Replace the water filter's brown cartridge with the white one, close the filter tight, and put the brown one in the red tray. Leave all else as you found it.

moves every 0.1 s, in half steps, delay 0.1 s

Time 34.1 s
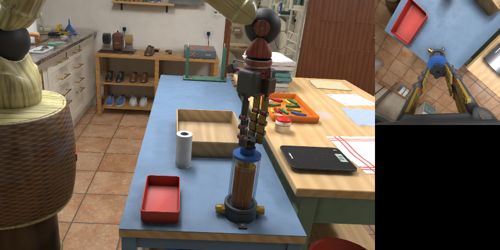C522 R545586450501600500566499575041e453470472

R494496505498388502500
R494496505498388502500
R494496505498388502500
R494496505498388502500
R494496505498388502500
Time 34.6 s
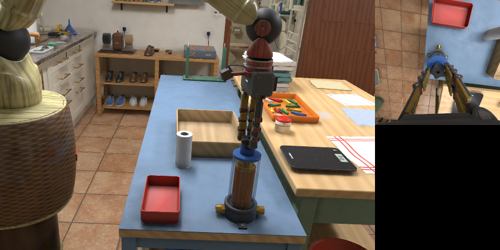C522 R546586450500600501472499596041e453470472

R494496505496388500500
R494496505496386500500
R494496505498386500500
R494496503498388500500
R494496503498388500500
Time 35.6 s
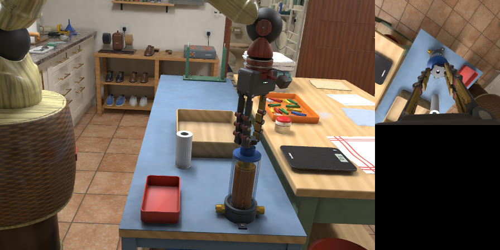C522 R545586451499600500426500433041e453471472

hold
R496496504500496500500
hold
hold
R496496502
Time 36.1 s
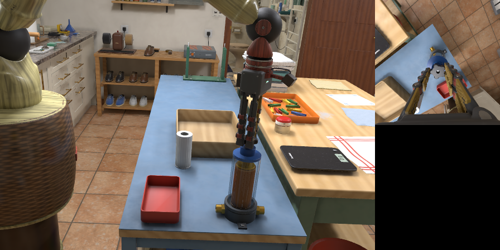C522 R545586451500600500447500415041e453470472

hold
hold
hold
R496496502500500500513
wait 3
R498496502
hold
R498496502500504500500
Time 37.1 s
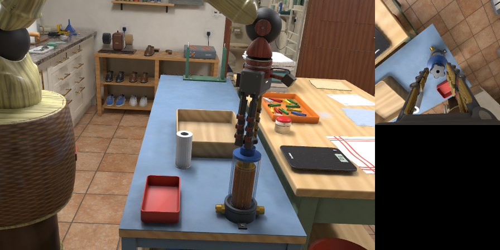C522 R545586451499600500447500415051e453471472

R498496502500540498500
R496496502500582498500
R496496502500606500500
R496496500500610500500
R498496500500610500500
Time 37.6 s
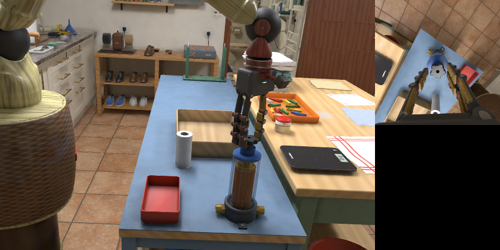C522 R545586451500600500413500450054e453470472

R496496500500610500500
R496496502500610500500
R496496502500610500500
R498496502500610498500
R498496502500610500500
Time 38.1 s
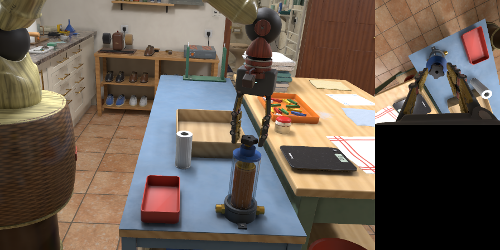C522 R545586451500600500412499547054e453470472

R496496502500610500500
R496496502500612500500
R496496502500612500500
R496496502500610500500
R496496502500610500500
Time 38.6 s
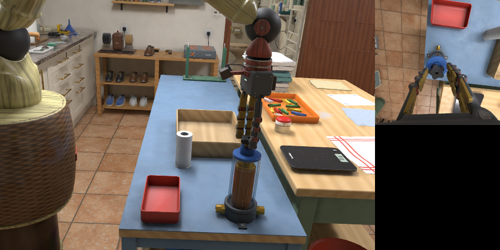C522 R545586451500600500493500600054e453470472

R498496502500610498500
R498496502500610498500
R496496502500610500500
R496496502500610500500
R498496502500610500500
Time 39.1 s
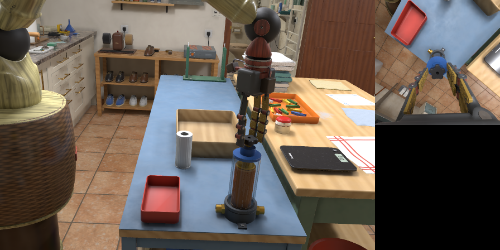C522 R545586451500600500581500559054e453470472

R498496500500610498500
R498496500500610498500
R496496500500610498500
R496496502500610500500
R498496502500610500500
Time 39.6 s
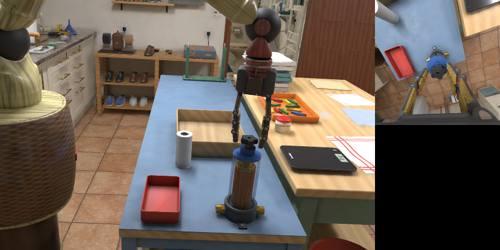C522 R545586450500600500593500463054e453470472

R498496500500610498500
R496496500500610498500
R496496500500606498500
R496496502500570500500
R496496502500528500500
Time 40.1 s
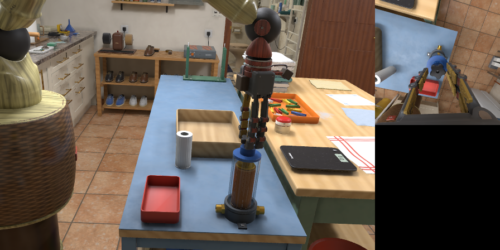C522 R545586450500600500520500402054e453470472

R498496502
hold
hold
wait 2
R496494500
hold
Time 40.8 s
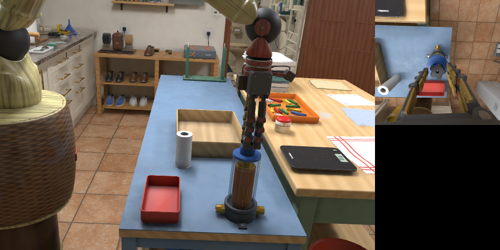C522 R545586450500600500507500400054e453471472

R496496502
hold
hold
R498496502500500500476
hold
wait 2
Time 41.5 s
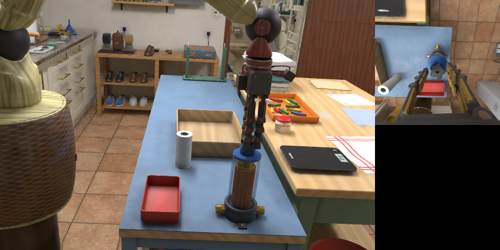C522 R545586450500600500507500400053e453470472

hold
hold
hold
hold
hold
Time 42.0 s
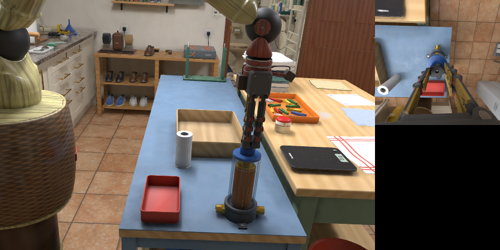C522 R545586450500600500507500400040e453470472

hold
R496496502500480500500
R498496502500438500500
R498494504500404500500
R498494504500390500500
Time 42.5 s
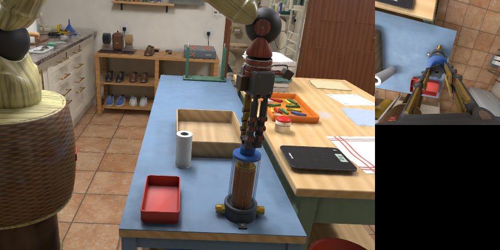C522 R545586450500600500526500404040e453470472

R497494506500388500500
R497494506500388500500
R496494506500388500500
R495494508500388500500
R493494507500388500500
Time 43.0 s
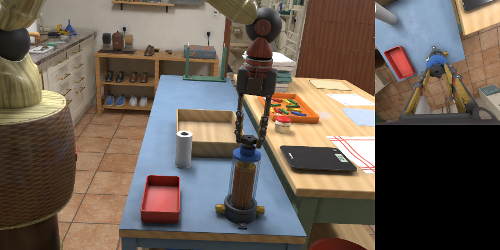C522 R545586450500600500598500480040e453470472

R493494507500388502500
R493494507500388502500
R491492507500388502500
R491492507500388502500
R489492507500388502500
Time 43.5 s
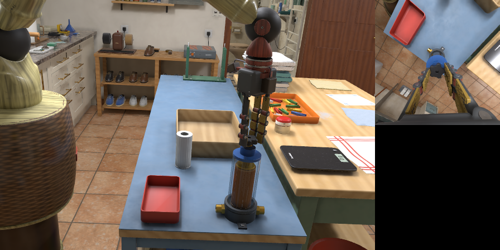C522 R546586450501600500569499573040e452470472

R489492507500390504500
R490492505498390504500
R488492505498388502500
R488492505498388502500
R488492503498388502500
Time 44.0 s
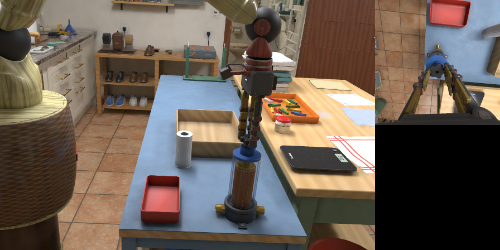C522 R546585450501600501475499597040e452470472

R488492503498388502500
R488492501498388502500
R490490501498388502500
R490490501498388500500
R490490499498388500500
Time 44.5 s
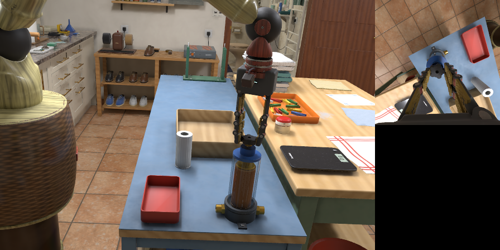C522 R545585451500600501405500530040e452470472

R492490499498390500500
R492490499498390500500
R492490499498388500500
R494490499498388500500
R496496500500408502500
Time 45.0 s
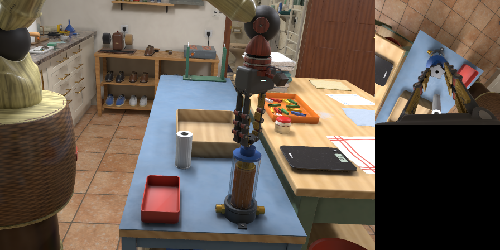C522 R545584450501600500424501436040e452469472

R496500502500452502500
hold
R496498502500498500500
hold
hold
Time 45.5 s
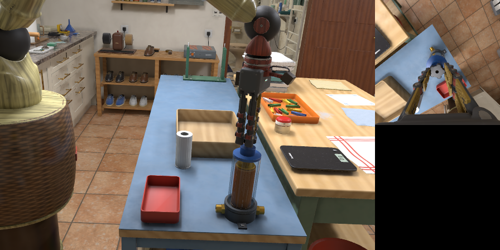C522 R545585450500600500447500415040e452470472

R496480502
R498464504
R503458512
R512470525
R524492544
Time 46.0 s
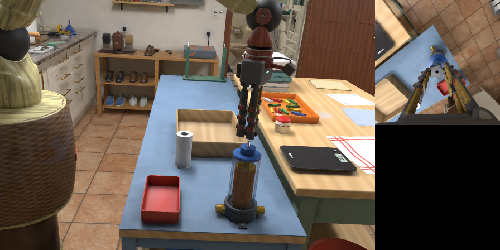C522 R545579452500600500447500415040e451468473

R531516559
R536538569
R540550574
R536562573
R534568569
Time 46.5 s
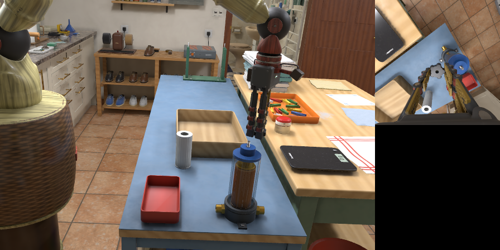C522 R555587468499600500447499415040e459475479

R531574563
R529578557
R524586550
R520590542
R512596527
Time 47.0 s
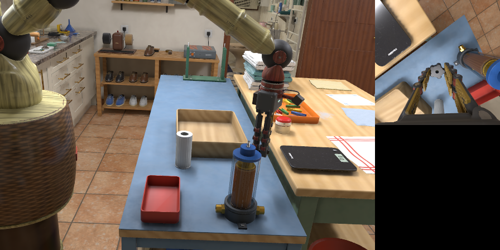C522 R564609483499600500447499415040e469491486

R505598512
R498594504
R496582500
R496564500
R496546500
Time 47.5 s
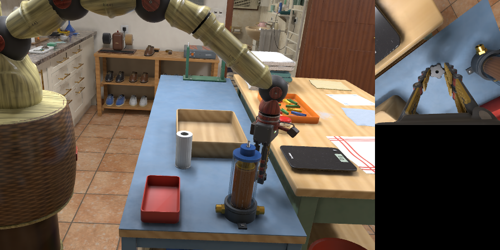C522 R565634486499600500447500415040e476508488

R496528500
R496518500
R498506500
hold
hold
